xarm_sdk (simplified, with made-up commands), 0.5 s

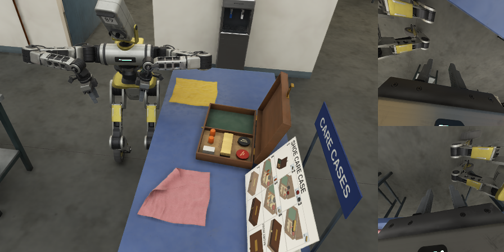R 309 -145 84, -2 24 -97, -100 -9 0, 40. L 288 99 85, 3 -25 -97, 100 9 0, 40. Base. Camera 1601 310 1037, -75 3 -66, 2 100 3
right.set_servo_cartesian([309.0, -145.5, 84.0, -179.9, 14.2, -85.1])
right.set_gripper_position(313)
left.set_servo_cartesian([288.3, 99.1, 84.6, 179.8, 14.3, 95.0])
left.set_gripper_position(310)
base.move(0.0, 0.0, 0.0)

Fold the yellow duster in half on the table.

right.set_servo_cartesian([310.1, -144.6, 83.7, -180.0, 14.2, -85.1])
left.set_servo_cartesian([289.0, 99.2, 84.2, 179.9, 14.3, 95.0])
base.move(1.4, 0.0, 5.4)
